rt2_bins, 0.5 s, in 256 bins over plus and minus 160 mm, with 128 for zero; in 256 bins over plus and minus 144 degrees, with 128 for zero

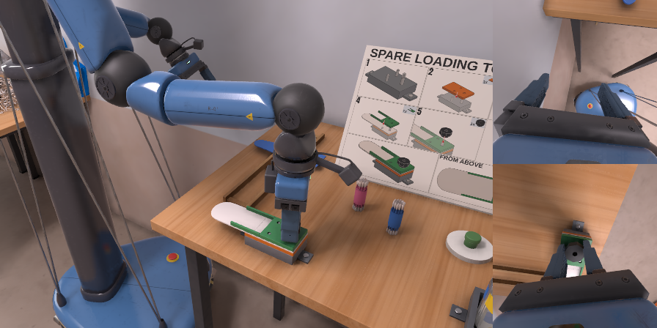R 530 -353 909, 0 0 -100, -6 -100 0, 33. L 245 201 915, 57 -8 -82, -38 -91 -18, 94. Base. Camera 536 -882 1367, -13 84 -53, 99 15 -1

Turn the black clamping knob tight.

0 128 128 128 128 128 127 137 128 128 128 128 128 128 0 128 128 128
